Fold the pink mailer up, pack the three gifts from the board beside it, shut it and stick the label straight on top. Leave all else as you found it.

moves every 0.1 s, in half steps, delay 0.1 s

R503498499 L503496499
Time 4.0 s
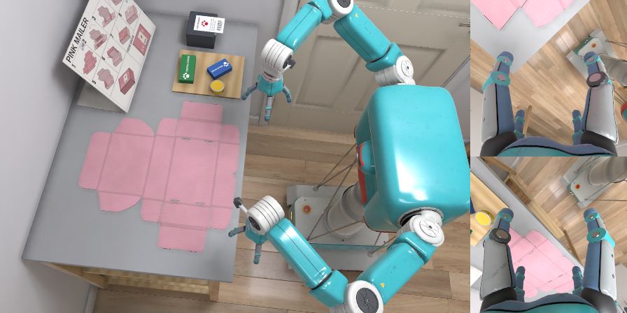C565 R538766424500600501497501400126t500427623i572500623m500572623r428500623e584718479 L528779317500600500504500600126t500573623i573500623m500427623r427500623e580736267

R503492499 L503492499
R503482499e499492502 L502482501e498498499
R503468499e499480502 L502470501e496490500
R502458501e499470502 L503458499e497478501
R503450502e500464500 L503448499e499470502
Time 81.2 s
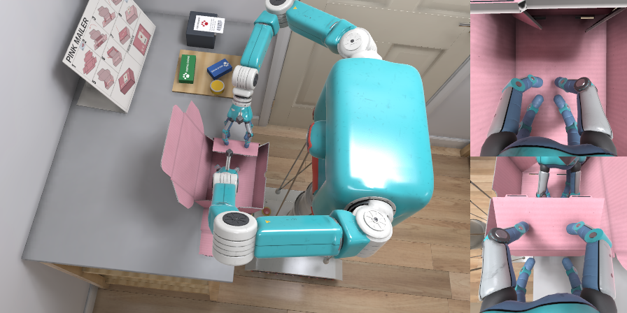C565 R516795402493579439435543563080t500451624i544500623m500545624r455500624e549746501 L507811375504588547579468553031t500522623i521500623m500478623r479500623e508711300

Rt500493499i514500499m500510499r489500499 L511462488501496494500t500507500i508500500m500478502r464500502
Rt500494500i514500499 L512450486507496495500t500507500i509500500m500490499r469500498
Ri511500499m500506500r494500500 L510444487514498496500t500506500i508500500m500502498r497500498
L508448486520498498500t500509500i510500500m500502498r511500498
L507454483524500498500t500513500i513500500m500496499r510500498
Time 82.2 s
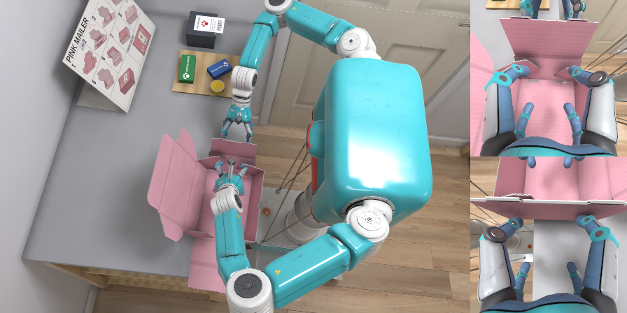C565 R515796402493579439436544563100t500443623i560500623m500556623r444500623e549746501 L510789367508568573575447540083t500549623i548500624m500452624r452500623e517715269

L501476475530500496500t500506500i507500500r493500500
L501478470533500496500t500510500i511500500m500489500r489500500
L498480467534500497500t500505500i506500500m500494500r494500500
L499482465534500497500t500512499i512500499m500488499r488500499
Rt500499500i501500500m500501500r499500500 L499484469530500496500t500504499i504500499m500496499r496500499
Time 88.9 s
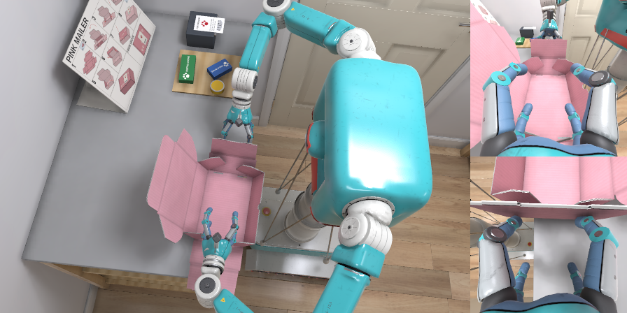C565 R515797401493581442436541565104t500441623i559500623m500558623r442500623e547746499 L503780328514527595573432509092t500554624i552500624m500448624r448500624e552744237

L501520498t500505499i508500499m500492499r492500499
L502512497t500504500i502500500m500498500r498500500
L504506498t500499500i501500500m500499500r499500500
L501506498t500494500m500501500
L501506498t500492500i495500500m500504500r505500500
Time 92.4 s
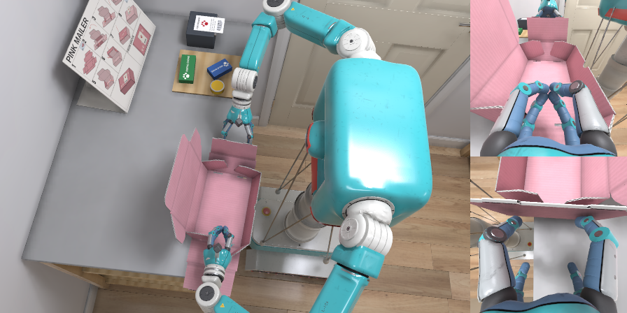C565 R515797401493581442436541565104t500441623i559500623m500558623r442500623e547746499 L503797325514527595573432509012t500513622i510500621m500488621r490500621e553753240

Lt500497500i498500500m500502500r502500500
Lt500496500i496500500m500504500r504500500
Lt500496500i496500500m500504500r504500500
Lt500496500i496500500m500504500r504500500
Lt500496500i495500500m500505500r505500500
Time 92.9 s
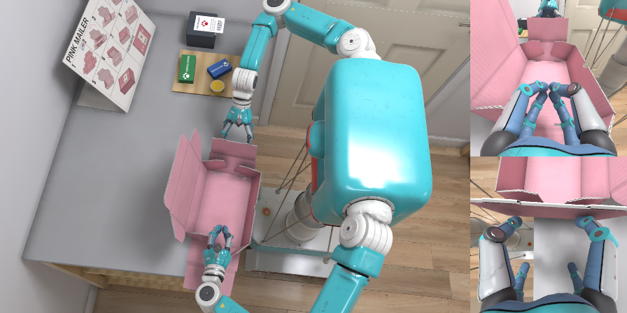C565 R515797401493581442436541565104t500441623i559500623m500558623r442500623e547746499 L503797325514527595573432509007t500510623i509500623m500489623r491500623e553753240

L500488500t500509500i511500500m500492500r489500500
L497470501t500511499i513500499m500489499r487500499e496480495
L495458501t500506499i507500499m500494499r493500499e495472493
L497460501t500509500i510500500m500490500r490500500
L497466501m500493500r493500500
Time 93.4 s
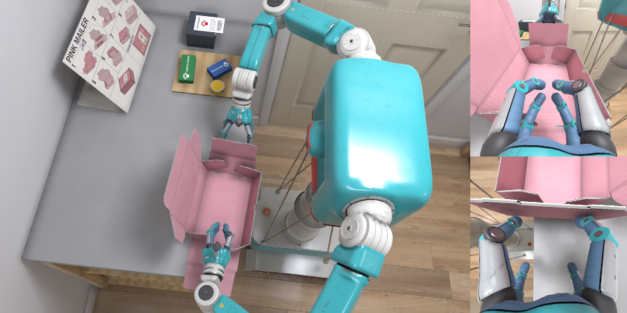C565 R515797401493581442436541565104t500441623i559500623m500558623r442500623e547746499 L503792325514528595573432509021t500517623i517500623m500483623r483500623e552750239

L498474499503500499500t500513500i514500500m500486500r486500500
L498478499t500505500i506500500m500494500r493500500
L498480499504500500500t500511500i512500500m500488500r488500500
L499482497507502500500t500506500i506500500m500494500r494500500
L499484497510502499500t500513500i513500500m500487500r487500500
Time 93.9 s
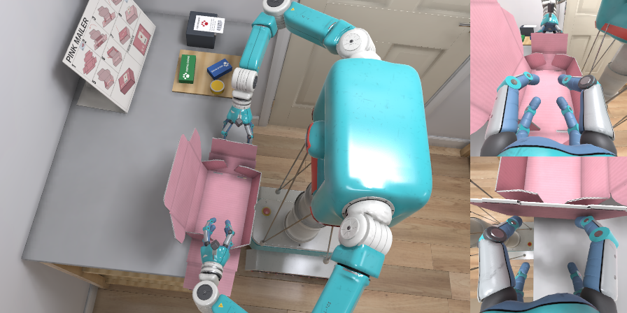C565 R515797401493581442436541565104t500441623i559500623m500558623r442500623e547746499 L502785325514526596572432507045t500530623i529500623m500471623r471500623e552747238

L498486496510502499500t500505500i506500500m500494500r494500500
L499488495513500498500t500511500i512500500m500488500r488500500
L499490495513502498500t500513500i514500500m500486500r486500500
L500492496513502498500t500511500
L500494496513502498500
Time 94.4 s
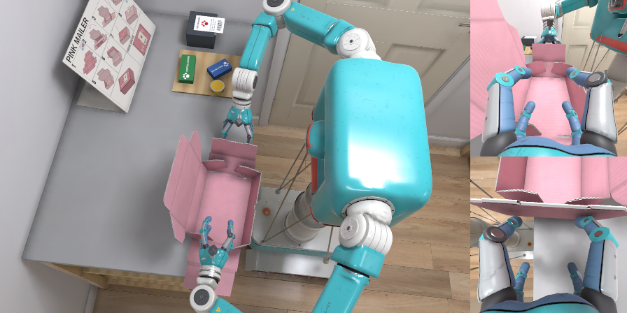C565 R515797401493581442436541565104t500441623i559500623m500558623r442500623e547746499 L501782324516515597571430499077t500546623i545500623m500455623r455500623e552750239

hold
Lr499500500
L502498501
hold
hold
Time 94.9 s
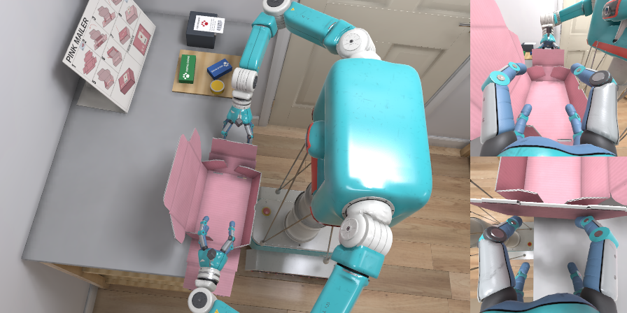C565 R515797401493581442436541565104t500441623i559500623m500558623r442500623e547746499 L501781323517510598571429495090t500552623i551500623m500448623r448500623e552752239

R507478508501504498500t500505500i496500500m500497500r503500500 L499494486t500504500i504500500m500496500r496500500
R509458517503508499500t500513500i488500500m500489500r511500500 L495492472
R509450517503508499500i488500500m500489500r511500500 L494492466t500506500i506500500m500494500r494500500
R507448508503506499500i488500500m500489500r511500500 L494494466t500503500i503500500m500497500r497500500
R503444499504504500500t500504500i488500500m500488500r512500500 L494496466t500505500i505500500m500495500r495500500
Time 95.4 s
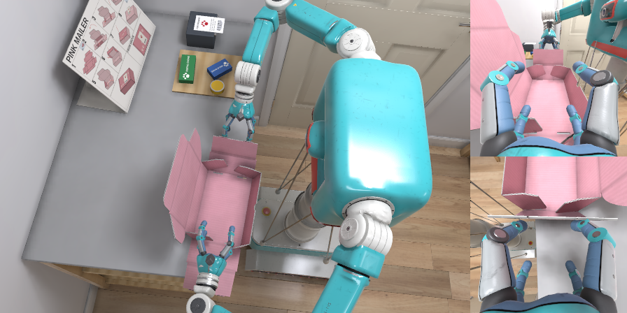C565 R517790404491582443439541568085t500452623i549500623m500550623r450500623e548742502 L500781318517510598571429495098t500556623i555500623m500444623r444500623e553751239

R501442491504502500500t500503500i488500500m500488500r512500500 L496498467t500502500i503500500m500498500r497500500
R498438476507502500500t500505500i488500500m500488500r512500500e467458477 L497502468t500504500i504500500m500496500r496500500e501492498
R495436460508500498500t500509500i488500500m500488500r512500500 L496506470
R490448441508500498500t500512500i489500500m500488500r512500500 L495508476t500502500
R487468426508500498500t500512500i495500500m500494500r506500500 L497512485
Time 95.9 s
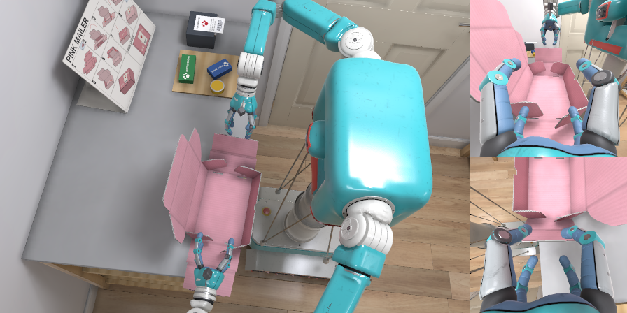C565 R516774400490585448441537572061t500459624i532500623m500533624r467500624e542731497 L498781310517510598571430495109t500561623i561500623m500439623r439500624e554749238

R484490408506500497500t500513500i494500500m500494500r506500500 L501514491
R481506392505500499500t500504499i493500498m500493498r507500498 L502516497
R480526390t500513494i477500490m500477490r523500490 L501518498
R482544399502500501500t500505498i495500498m500494498r506500498 L501522498
R487570419t500515494i485500492m500484492r516500492 L503520499
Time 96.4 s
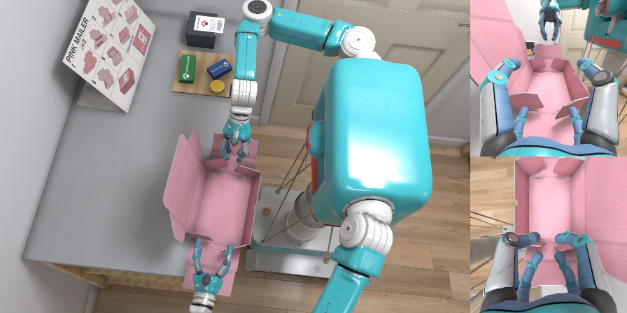C565 R511774374492588454441534574029t500476622i518500621m500518621r482500621e526731471 L498786307517510598571429495110t500562623i561500623m500438623r439500624e553752239

R490592437t500497503i510500505m500510505r490500505 L503514499
R492602449t500501500i498500500m500498500r502500500 L502508501
R494602455t500493504i511500505m500512505r488500505 L502504501
R495590465
R497574473
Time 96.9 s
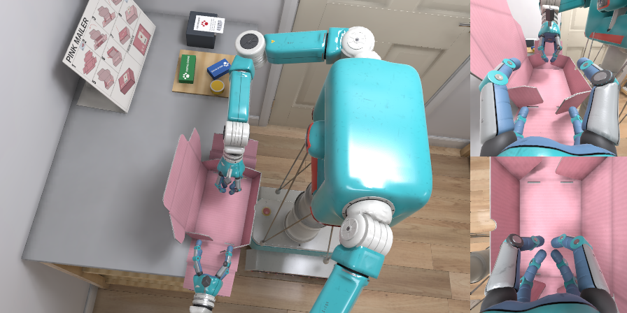C565 R508798356492588454441533574020t500481621i515500620m500515620r485500620e524745453 L498790307517510598571429495110t500562623i561500623m500438623r439500624e553754240

R499556486
R502540497 L502496504
R502520501 L505498524
L508500546
Rm500503502r497500502 L509500556
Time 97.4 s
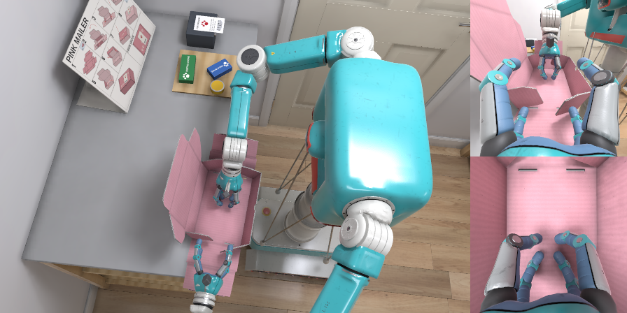C565 R508811352492588453441533574029t500478623i522500623m500520622r480500622e526752448 L498790309517510598571429495110t500562623i561500623m500438623r439500624e553755240

L511498557e495504504
Rm500504503r496500503 L511498557
Rm500505503r495500503 L510500552t500495500i497500500m500504500r503500500
Rr494500503 L507500532i496500500r504500500
Rm500506503 L501498510t500497500i499500500m500501500r501500500
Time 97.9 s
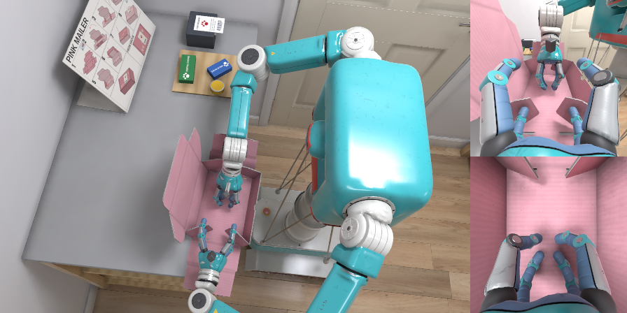C565 R508811353492588453441533574029t500478623i522500623m500520622r480500622e526752448 L501791324517510598571429495109t500561623i561500623m500439623r439500623e551757242

Rm500507503r493500503 Lt500491501i487500501m500513501r513500501
Rr492500503 Lt500478499i468500498m500532498r532500498
Rm500508504 Lt500466494i452500489m500548489r548500489
Rr491500504 L500494500t500473494i463500489m500537489r537500489
Rm500509504 L502474501t500516501i522500502m500478502r478500502
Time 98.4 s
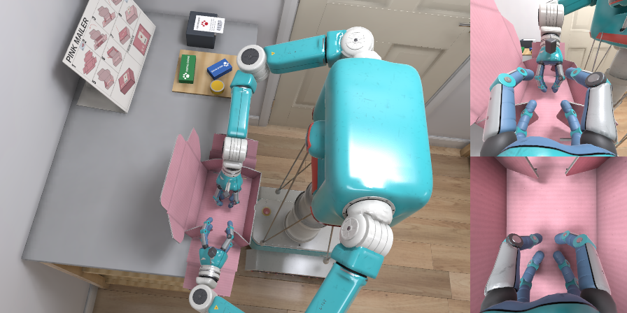C565 R508811353492588453441533574029t500478623i522500623m500520622r480500622e526752448 L501791326517510598571430495052t500536622i530500622m500470622r470500622e551758242

Rm500510504r490500504 L500456500i535500506r465500506
Rr489500504 L498456492
Rm500511504 L496466486
Rr488500504 L499480490m500495499
Rm500512504 L500492496r498500500
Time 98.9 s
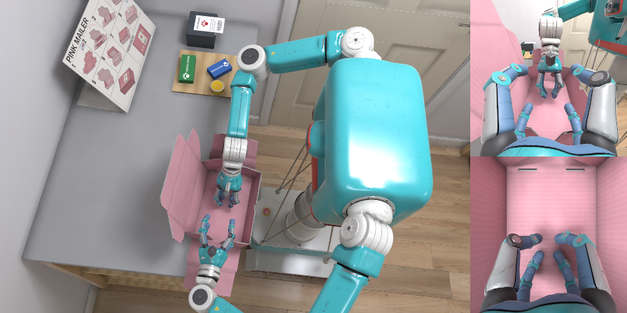C565 R508811353492588453441533574029t500478623i522500623m500520623r480500623e526752448 L501782325517510598571430495088t500551623i550500623m500450624r450500623e552753240

Rm500513504r487500504
Rr486500504
Rm500514504
Rr485500504
Rm500515504
Rr484500504 L498500499
Rm500516504
Rr484500504
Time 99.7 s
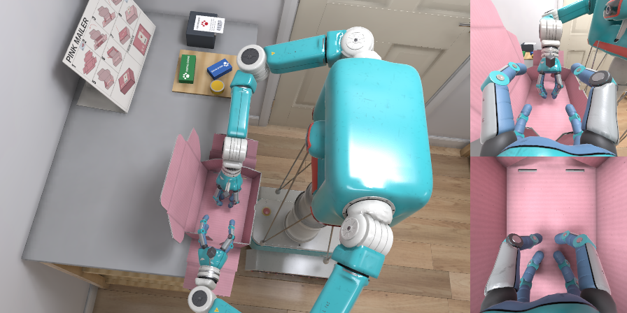C565 R508811353492588453441533574029t500478623i522500623m500520623r480500623e526752448 L501782324517510598571429495090t500552623i551500623m500448623r448500623e552753240

Rm500516504r483500504
Rm500517504
Rr483500504 L500502500
Rr483500504 L500508500497500501500
R501512503r483500504 L499512502t500496500i495500500m500505500r505500500
Rm500517504r482500504 L499512502497500501500t500484499i478500498m500522498r522500498
Rm500517503 L501514503497500501500t500495500i495500500m500505500r505500500
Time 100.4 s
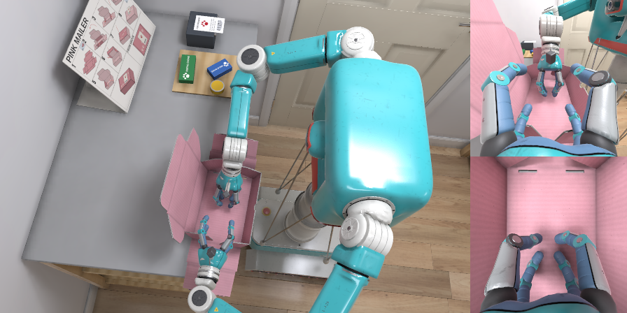C565 R508811352491588453441533573030t500478623i522500623m500521623r479500623e526752448 L501784324517511598571430496085t500549623i549500623m500451623r451500623e552753240

L501512503496500500500t500499500i499500500m500501500r501500500
L501510503496500500500t500498500i498500500m500503500r503500500
Rm500517504 L500508504495500501500t500489499i485500498m500515498r516500498
L500508504t500481496i472500493m500526493r527500493
Rm500516504r482500504 L502508504497500501500t500471489i461500482m500538482r538500482
